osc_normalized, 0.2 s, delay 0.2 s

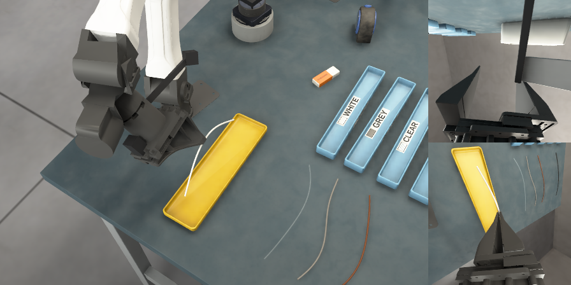R 221 -364 126, 46 28 -84, 85 13 51, 3. L 270 327 120, 95 -19 -24, 24 96 16, 75. Camera 628 -641 810, -46 34 -82, 69 72 -8

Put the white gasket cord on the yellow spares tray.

[-0.003, -0.008, -0.010, 0.020, 0.010, -0.019, 0.94, 0.000, 0.000, 0.000, 0.000, 0.000, 0.000, -1.00]
